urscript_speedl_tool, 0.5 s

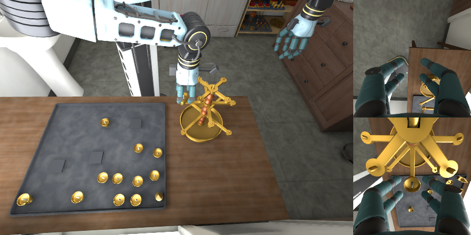R 47 437 367, 0 100 -1, 3 -1 -100, 40, tips 19 -29 131, 19 28 131, -19 28 131, -19 -28 131. L 445 388 558, 0 100 0, 9 0 -100, 32, tips 19 24 131, 19 -24 131, -19 -24 131, -19 24 131. Base. Camera 686, 4 85 52, 100 -5 0

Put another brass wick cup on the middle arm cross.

speedl(in_tool([-0.167, 0.030, -0.010, 0.00, 0.00, 0.00]), a=5) # right
rq_move(157) # right
set_thumb([0.000, 0.003, 0.000]) # right
set_index([0.000, 0.000, 0.000]) # right
set_middle([0.000, -0.003, 0.000]) # right
set_ring([0.000, 0.000, 0.000]) # right
speedl(in_tool([0.000, 0.000, 0.000, 0.00, 0.00, 0.00]), a=5) # left
rq_move(182) # left
set_thumb([0.000, 0.000, 0.000]) # left
set_index([0.000, 0.000, 0.000]) # left
set_middle([0.000, 0.000, 0.000]) # left
set_ring([0.000, 0.000, 0.000]) # left
set_base([0.000, 0.000, 0.000])
